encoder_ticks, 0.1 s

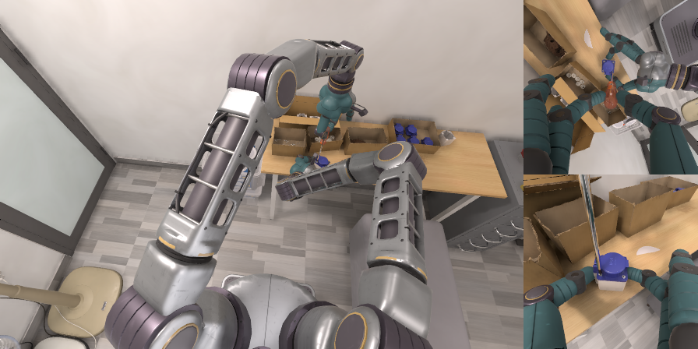R joints 20 90 23 96 25 -86 51, 804 -197 35, 73 -48 -50, -54 -84 3, 57, tips 0 -45 223, 37 134 229, 0 41 225, -37 125 232. L joints -25 69 -2 57 -17 62 2, 805 -176 294, 0 -3 -100, -86 52 -2, 19, tips 0 25 230, 37 -124 233, 0 -22 233, -37 -124 232. Torso joints 230. Camera 46 7 1167, 51 6 -86, 12 -99 0
2275,3066,2310,3136,2335,1066,2633,57,0,-45,223,37,134,229,0,41,225,-37,125,232,1761,2837,2025,2701,1857,2749,2075,19,0,25,230,37,-124,233,0,-22,233,-37,-124,232,230

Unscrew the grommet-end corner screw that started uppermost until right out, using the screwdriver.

2274,3067,2311,3135,2338,1064,2632,42,0,-30,218,37,142,224,0,17,216,-37,124,232,1750,2840,2000,2709,1879,2735,2179,4,0,9,225,37,-124,233,0,6,222,-37,-124,232,230
